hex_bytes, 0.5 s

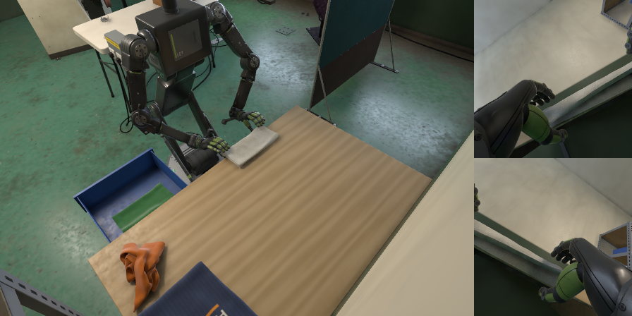R -102 1052 951, 76 27 -59, 19 -96 -19, 66, tips 15 6 124, 21 88 125, 4 87 125, -12 88 122, -27 88 109. L 56 1052 1102, 54 27 -80, -18 96 21, 66, tips 15 -6 124, 21 -87 125, 4 -87 125, -12 -88 121, -27 -90 109. Base. Camera 1849, -3 76 65, 100 5 0

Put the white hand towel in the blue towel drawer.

7E583E8C97F18007FE5018008008008008008008008008008008008008008008007DE7CC8CB80E802801503800800800800800800800800800800800800800800800800800800
